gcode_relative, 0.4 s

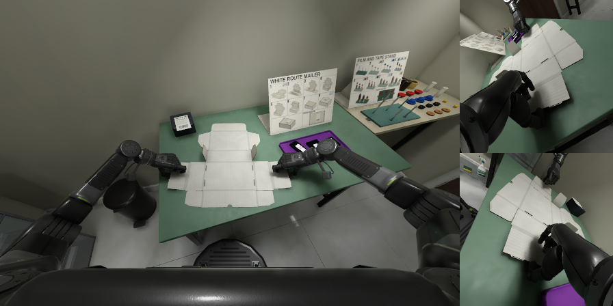R 439 -247 14, 1 13 -99, 13 98 13, 29, tips 16 16 108, 16 75 108, 6 44 74, -10 40 66, -21 39 60. L 433 249 17, 2 -13 -99, -15 98 -13, 28, tips 16 -16 108, 16 -75 108, 6 -43 74, -10 -40 66, -21 -39 60. Base. Head 0 52. Camera 70 0 643, 62 0 -79, 0 -100 0

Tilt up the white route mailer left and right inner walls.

T1 G91 G1 X-0.1 Y16.1 Z31.7 A0.0 B0.0 C0.0 S22.4
T1 M100 (thumb) 0.0 2.0 -1.2
T2 G91 G1 X-0.3 Y-16.2 Z31.2 A0.0 B0.0 C0.0 S22.4
T2 M100 (thumb) 0.1 -0.9 -0.4
